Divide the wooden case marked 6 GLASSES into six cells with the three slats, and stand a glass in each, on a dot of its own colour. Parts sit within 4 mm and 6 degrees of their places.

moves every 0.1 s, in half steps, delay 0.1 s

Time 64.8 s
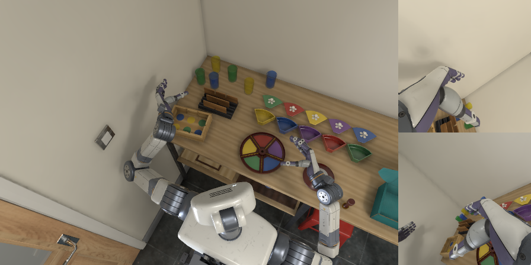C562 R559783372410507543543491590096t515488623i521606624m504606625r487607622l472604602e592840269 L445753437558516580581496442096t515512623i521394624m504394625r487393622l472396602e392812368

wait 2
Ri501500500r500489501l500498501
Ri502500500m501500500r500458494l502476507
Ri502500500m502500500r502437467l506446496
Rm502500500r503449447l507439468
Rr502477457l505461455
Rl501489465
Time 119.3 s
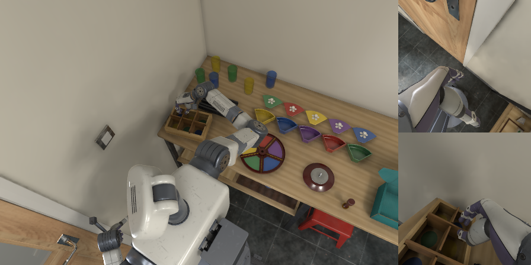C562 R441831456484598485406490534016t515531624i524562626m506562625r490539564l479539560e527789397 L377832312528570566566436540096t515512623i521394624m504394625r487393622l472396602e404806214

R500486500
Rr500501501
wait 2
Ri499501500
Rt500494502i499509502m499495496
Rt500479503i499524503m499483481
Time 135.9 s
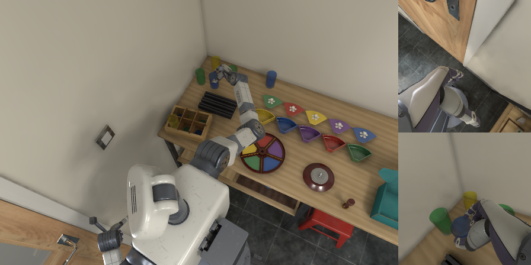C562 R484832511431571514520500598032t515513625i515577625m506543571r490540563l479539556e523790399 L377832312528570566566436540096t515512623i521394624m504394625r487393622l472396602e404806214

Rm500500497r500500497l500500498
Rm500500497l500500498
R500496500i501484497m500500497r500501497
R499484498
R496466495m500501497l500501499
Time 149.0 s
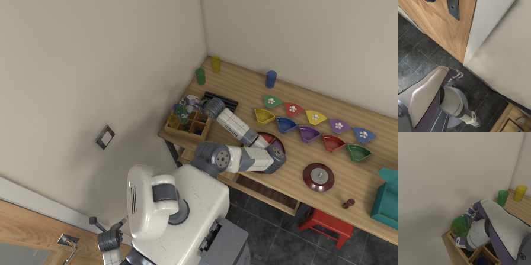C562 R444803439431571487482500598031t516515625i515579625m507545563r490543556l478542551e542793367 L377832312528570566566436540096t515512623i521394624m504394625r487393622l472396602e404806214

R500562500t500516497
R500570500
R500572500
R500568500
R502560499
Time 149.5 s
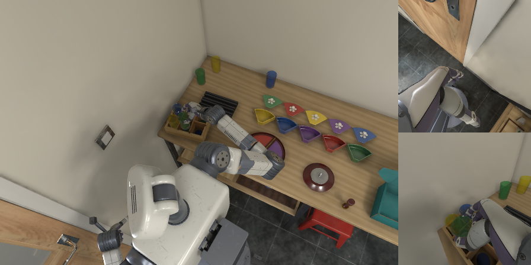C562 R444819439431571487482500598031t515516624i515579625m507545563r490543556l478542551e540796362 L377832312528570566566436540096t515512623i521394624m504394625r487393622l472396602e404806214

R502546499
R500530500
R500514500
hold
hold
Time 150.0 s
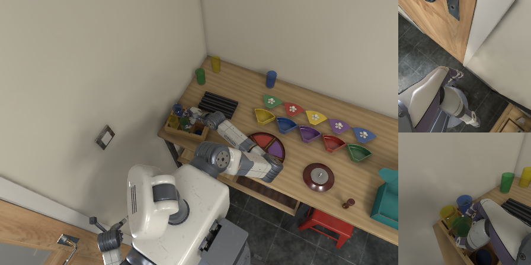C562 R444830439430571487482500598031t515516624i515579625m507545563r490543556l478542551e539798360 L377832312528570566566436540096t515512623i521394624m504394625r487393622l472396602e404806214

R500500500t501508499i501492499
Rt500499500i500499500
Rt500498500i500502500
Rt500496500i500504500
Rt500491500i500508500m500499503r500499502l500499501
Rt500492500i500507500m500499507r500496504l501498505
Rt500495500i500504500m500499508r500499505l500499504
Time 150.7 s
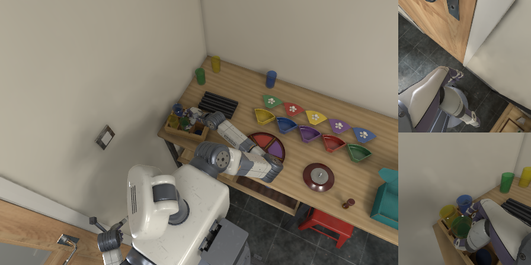C562 R444830439431571487482500598041t515509624i515586625m507544564r490543557l478541551e539798360 L377832312528570566566436540096t515512623i521394624m504394625r487393622l472396602e404806214

Rt500499500m500500506r500499503l501498504
R500490500i500499500m500500505r500501504l501499504
R500472500r500500504l501499504
R503462501500502500500l500501503
R508462503500504500500r500500502l500500501e510490504
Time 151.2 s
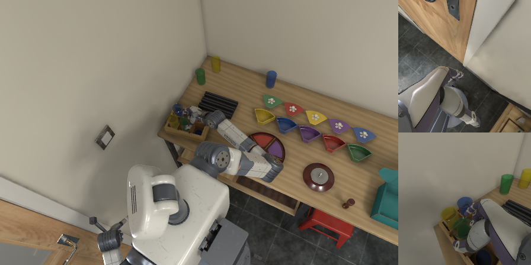C562 R444826439431571487482500598044t515506624i515587625m507543573r490541564l479539558e539797360 L377832312528570566566436540096t515512623i521394624m504394625r487393622l472396602e404806214

R526470511500510500500l500500501e512490493
R550478523500520500500m500500501r500499501
R573486531500528500500r500499501
R583492534500532500500
R586496537500536500500
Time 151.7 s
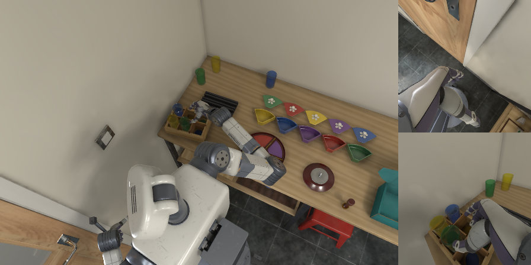C562 R456820444429571498498500600044t515506624i515587625m507543574r490540565l478539560e541796356 L377832312528570566566436540096t515512623i521394624m504394625r487393622l472396602e404806214

R587498540500538500500
R590500541500538500500
R592502541500538500500
R594502542500540500500
R594502542500540500500
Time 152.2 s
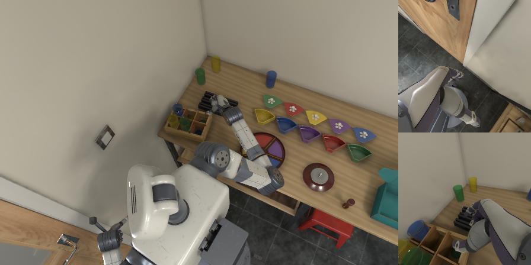C562 R479820455432571521530500595044t515506624i515587625m507543575r490540566l478539560e538799347 L377832312528570566566436540096t515512623i521394624m504394625r487393622l472396602e404806214

R594502542500540500500
R595504544500540500500
R593502544502540499500
R593502542499540498500e473518518
R593502542499540498500e474518526
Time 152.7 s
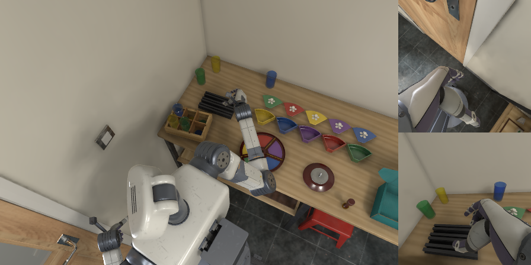C562 R504820467444570543561500579044t515506624i515587625m507543575r490540566l478539560e531804346 L377832312528570566566436540096t515512623i521394624m504394625r487393622l472396602e404806214

R591502545499540498500e472518533
R591502545502540499500e468518539
R591500545502540499500e470514544
R591502545500540500500
R591502545499540498500
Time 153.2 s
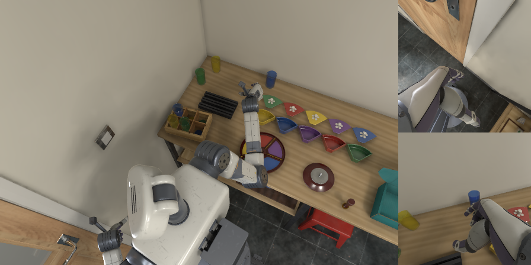C562 R529821479462570560585500553044t515506624i515587625m507543575r490540566l478539560e525808354 L377832312528570566566436540096t515512623i521394624m504394625r487393622l472396602e404806214

R591502545499540498500
R590500546499540498500
R590500546500540500500e482488572
R587500545500538500500e488482572
R574500539501532497500e491480564
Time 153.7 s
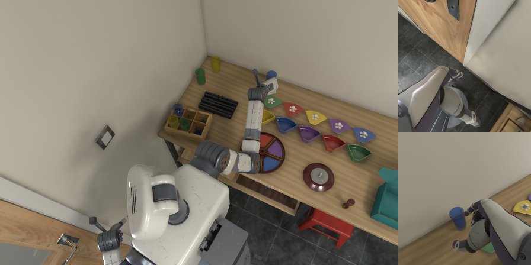C562 R553822490484571569598501521044t515506624i515587625m507543575r490540566l478539560e519808371 L377832312528570566566436540096t515512623i521394624m504394625r487393622l472396602e404806214

R552500528501524497500
R531498518499516498500
hold
R503498501500502500500
hold
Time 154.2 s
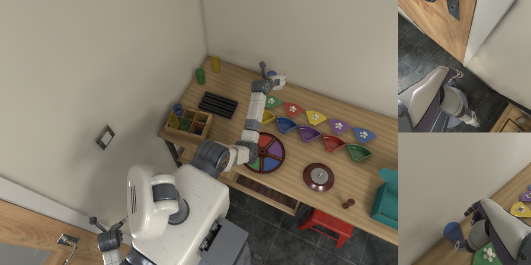C562 R563821496496571570600500506044t515506624i515587625m507543575r490540566l478539560e517804382 L377832312528570566566436540096t515512623i521394624m504394625r487393622l472396602e404806214

hold
R498512512
R499524524
R497534536
R497538540
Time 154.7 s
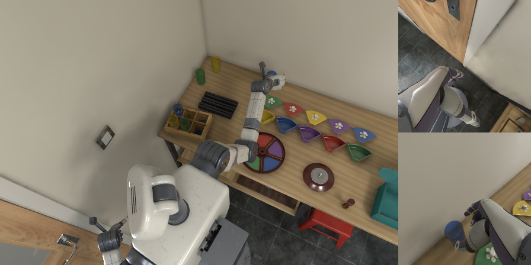C562 R563825499496571570600500506044t515506624i515587625m507543575r490540566l478539560e516804383 L377832312528570566566436540096t515512623i521394624m504394625r487393622l472396602e404806214

R497536536
R498526527
R499516513
hold
R500500500
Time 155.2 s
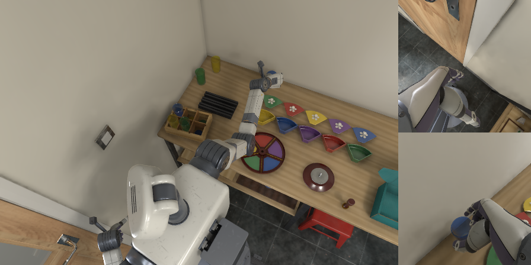C562 R562832505496571570600500506044t515506624i515587625m507543575r490540566l478539560e514801390 L377832312528570566566436540096t515512623i521394624m504394625r487393622l472396602e404806214

hold
Rt500506500i500494500
Rt500512500i500488500
hold
Rt500502500i500497500m500500499
Rt501506499i501494499m500500497r500500498l501501498
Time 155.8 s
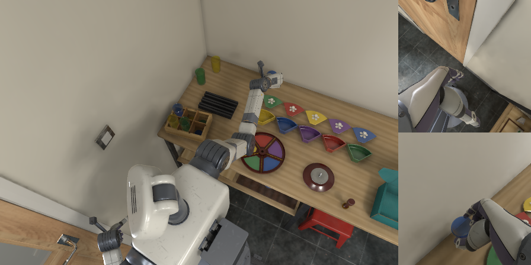C562 R562832505496571570600500506034t515513624i515579626m507543575r490540566l478539560e514801390 L377832312528570566566436540096t515512623i521394624m504394625r487393622l472396602e404806214

Rt501512499i501488499r500500497
Rt501513499m500500497l501500497
Rt501516498i501485498m500500497r500500497l501500497
Rt501516498m500500497r500500497
Ri501484498m500500497r500500497l500500498
Rm500500497r500500497l500500498
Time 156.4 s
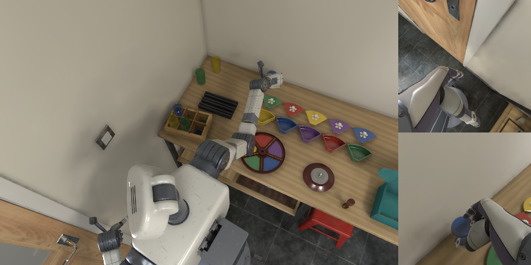C562 R562832505496571570600500506032t515514624i515578626m507543569r490540561l479540555e514801390 L377832312528570566566436540096t515512623i521394624m504394625r487393622l472396602e404806214

R500498500
R500482500m500500497r500501497l500501498
R494462496500496500500
R476438484502488499500e518510471
R456430466500478500500m500501498r499501499l500501498
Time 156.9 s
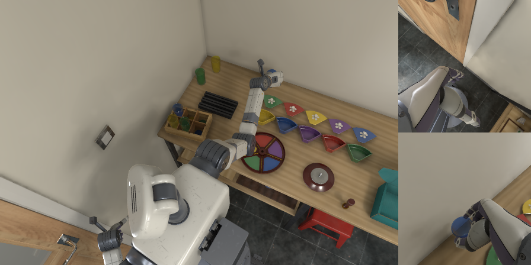C562 R562827505494571570600500508032t514514624i515578626m507544565r490541557l479540553e515801390 L377832312528570566566436540096t515512623i521394624m504394625r487393622l472396602e404806214

R437436452500468500500
R426450444500462500500
R420466442500460500500m500501499r500502499
R419474442500458500500e533508426
R419482444501458502500e536502429
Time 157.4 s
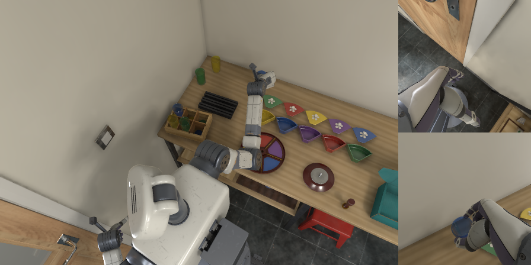C562 R544814492475571566593500536033t514514624i515578626m507545563r490542556l478541551e520806374 L377832312528570566566436540096t515512623i521394624m504394625r487393622l472396602e404806214

R421486443501460502500e534498435
R420488442501460502500
R419488442500458500500
R417488443500458500500
R419488444500458500500
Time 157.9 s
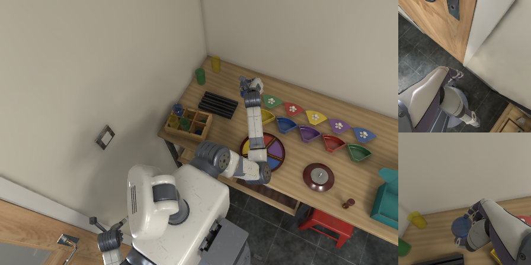C562 R522810477454571553575499566033t514514624i515578626m507545563r490543556l478541551e528806358 L377832312528570566566436540096t515512623i521394624m504394625r487393622l472396602e404806214

R419488444499458503500
R419488444499458503500e535476464
R419488444501460502500e533474469
R419488444500460500500
R417488445500460500500
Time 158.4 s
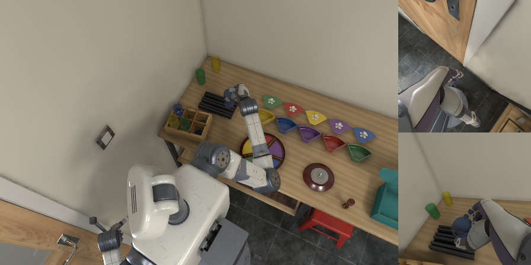C562 R501808462438571534548500588033t514514624i515578626m507545563r490543556l478541551e536801347 L377832312528570566566436540096t515512623i521394624m504394625r487393622l472396602e404806214

R418488447500460500500
R418488447501460502500
R417488445499458503500
R417488445498458501500
R418488447500460500500
